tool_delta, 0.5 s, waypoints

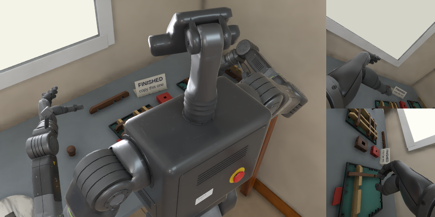R 226 957 1194, -11 93 36, -99 -7 -14, 18, tips 15 30 124, 24 63 125, 6 63 125, -10 40 66, -21 39 60. L -305 779 853, 53 22 82, 81 13 -57, 96, tips 15 12 123, 21 -106 124, 4 -106 125, -13 -107 122, -28 -104 102. Base. Camera 1057, 1 69 72, 100 -2 0

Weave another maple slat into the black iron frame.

R507468482519498569501t500499500i499500500m500500500r500500500l500500500 L500500500500500500500 B500500500
